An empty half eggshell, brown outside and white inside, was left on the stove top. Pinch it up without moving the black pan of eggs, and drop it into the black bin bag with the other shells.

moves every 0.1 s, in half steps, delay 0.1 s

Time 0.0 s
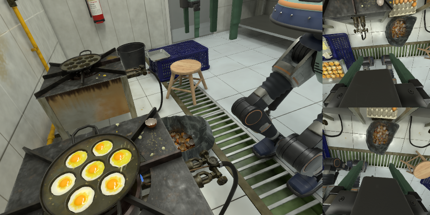C536 R524552455500600500468500595080e559506515 L535533380499600500467499594080e574484320

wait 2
L500504500
Re498506499 L500510500e500510500
R500498500e496512499 L500514500e500516500
Re496516499 L500516500e500518500
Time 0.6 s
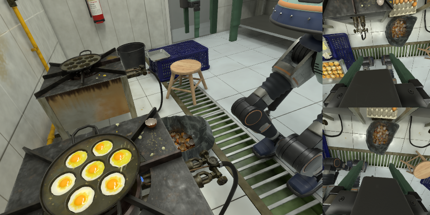C536 R524552455500600500468500595080e559507515 L535535380499600500467499594080e574486320

Re494516498 L500520500e500520500
Re494520498 L500524500e500524500
Re492524498 L500528500e500528500
Re491526495 L500530500e500532500
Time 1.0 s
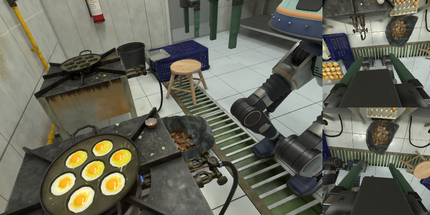C536 R524552455500600500468500595080e558511514 L535540380499600500467499594080e574491320

Re491528495 L500536500e500536500
Re489530494 L500538500e500538500
Re488532492 L500540500e500540500
R499500502e488532492 L500540500e500540500
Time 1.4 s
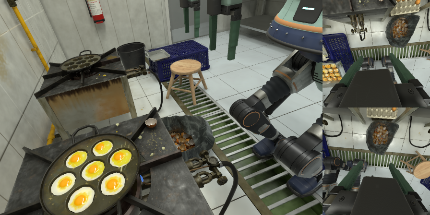C536 R524552455500600500468500595080e556518513 L535549380499600500467500594080e574499320

Re487528494 L500542500e500542500
Re487520496 L500544500e500544500
Re487508500 L500544500e500544500
Re489502501 L500544500e500544500
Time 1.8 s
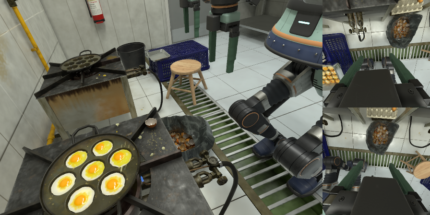C536 R524552455500600500468500595080e553522513 L535560380499600500467500594080e574509320

Re491502501 L500544500e500544500
Re493502502 L500544500e500544500
Re494504500 L500542500e500544500
Re494504498 L500540500e500542500
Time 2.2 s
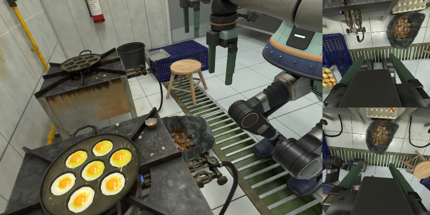C536 R524552455500600500468500595080e552523513 L535568380499600500467500594080e574518320

R500502500502500501500e496502499 L500538500e501540498
Re498502499 L500536500e501538498
Re500502500 L500534500e498532499
Re500502500 L500532500e498528499
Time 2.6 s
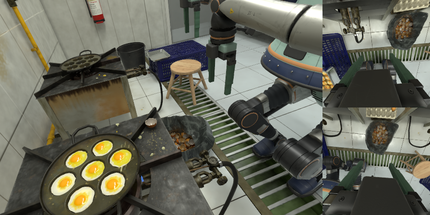C536 R524552455500600500468500595080e551523513 L535576380499600500467499594080e574526320

Re500502500 L500528500e498530499
R500500500e501502498 L500522500e500526500
L500520500e500520500
L500516500e500516500
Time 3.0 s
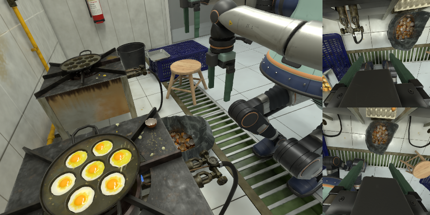C536 R524552455500600500468500595080e551524512 L535581380499600500467500594080e574532320

R500502500 L500512500
Re504496501 L500510500e500508500
hold
hold
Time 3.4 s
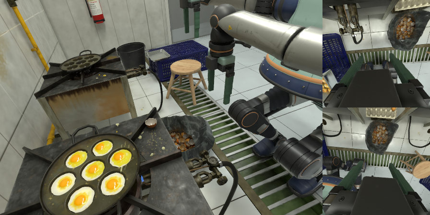C536 R524553455500600500468500595080e551524512 L535583380499600500467500594080e574534320

hold
hold
hold
R495504490499502502482 L506500489
R489510475499504502500e491488489 L513496473
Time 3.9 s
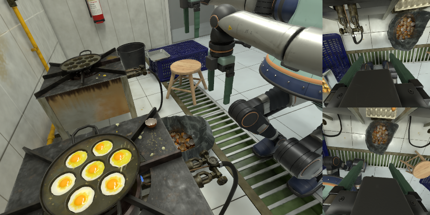C536 R523553454499600500469500595077e551524512 L535583379499600500467500594080e574534319

R481516456501508504500 L522492452
R472520438499512510500 L529488438
R467528422498514512500 L534486427
R463528414498518514500 L536484421
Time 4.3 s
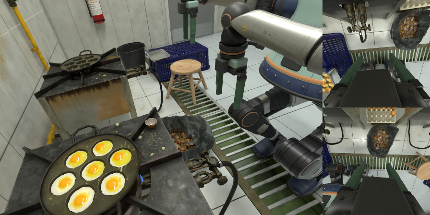C536 R518557441494600500477499597062e544522504 L541581366499600500467499594080e581533307

R461530407499520516500 L537486418
R459528407498522518500 L537486418
R459526407498522520500 L534486427
R461526407498522520500e469494421 L530488440
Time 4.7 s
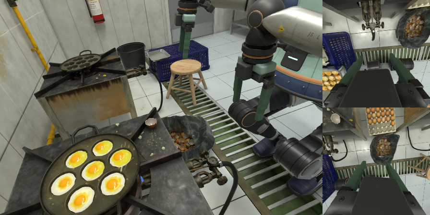C536 R509563421481598502493497600062e535522488 L549577349499600501467499594080e594533294

R461526407496522520500 L521492454
R461526407496522520500 L514496471
R459526407498524518500 L507498485
R459526407498524518500
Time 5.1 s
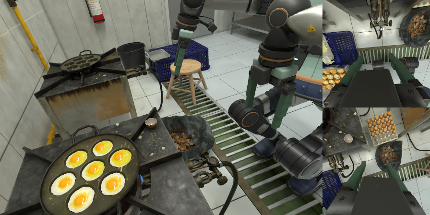C536 R499570398467594506513499599062e530522467 L553576342499600500467499595080e600533290

R459528411498522518500
R459528411498520518500
R459530413496520518500e513510403
R459532419497518516500
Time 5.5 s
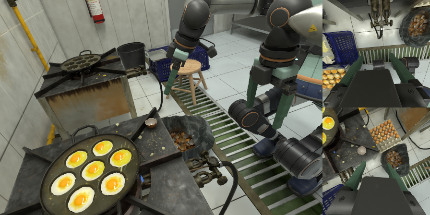C536 R492576381458590510527502596062e531524445 L553576342499600500467500594080e600533290

R460534435498514514500
R467534452499510510500
R475528473499508508500
R483522488
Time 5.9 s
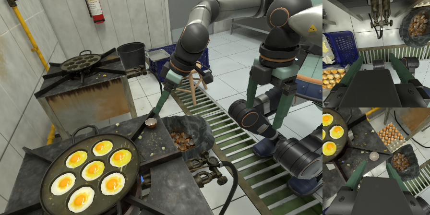C536 R485583370452587514536505593062e536529430 L553576342499600500467500594080e599533290

R490512499
hold
hold
R492512499500500500497
